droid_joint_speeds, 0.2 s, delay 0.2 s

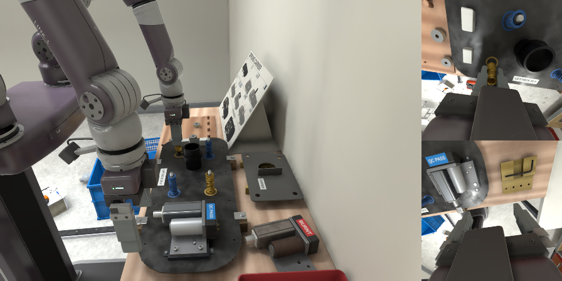R joints 24 23 18 112 -1 26 -24, 376 -333 146, 0 -1 -100, 1 -100 1, 94. L joints -13 30 32 102 0 17 13, 396 114 60, -1 0 -100, 0 -100 0, 21. Torso joints 763. Base. Camera 511 -697 497, -1 88 -48, 100 -2 -5

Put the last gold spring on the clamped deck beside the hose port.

[0.00, 0.00, 0.00, 0.00, 0.00, 0.00, 0.00, 0.00, 0.00, 0.05, 0.02, -0.04, 0.00, -0.03, 0.00, 0.99, 0.000, 0.000, 0.000, 0.00]
